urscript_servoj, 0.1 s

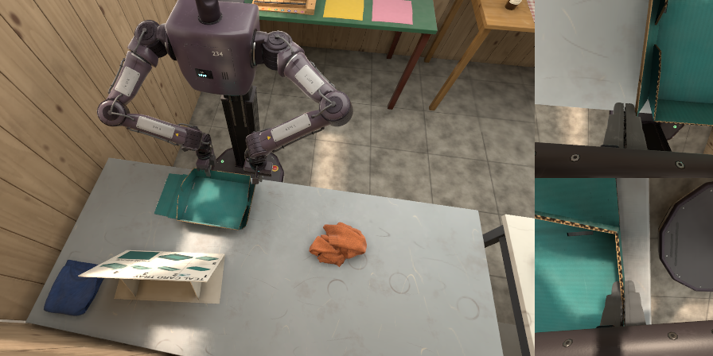R joints 64 25 -114 108 -60 -44 79, 315 -62 38, 20 0 -98, -98 0 -20, 2. L joints 85 50 -117 119 -64 -17 -24, 348 192 119, 0 0 -100, 0 -100 0, 1. Torso joints 833. Base. Camera 924 356 1231, -46 -10 -88, -17 99 -3
servoj([1.1254, 0.4287, -1.9860, 1.8913, -1.0555, -0.7726, 1.3781]) # right
rq_move(250) # right
servoj([1.4831, 0.8677, -2.0396, 2.0728, -1.1134, -0.3025, -0.4240]) # left
rq_move(253) # left
set_torso([0.833])
set_base([0.000, 0.000, 0.0000])

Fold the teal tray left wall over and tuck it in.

servoj([1.1257, 0.4282, -1.9872, 1.8884, -1.0512, -0.7701, 1.3711]) # right
rq_move(255) # right
servoj([1.4734, 0.9291, -2.0588, 2.0609, -1.0824, -0.3110, -0.5034]) # left
rq_move(242) # left
set_base([0.000, 0.000, 0.0001])
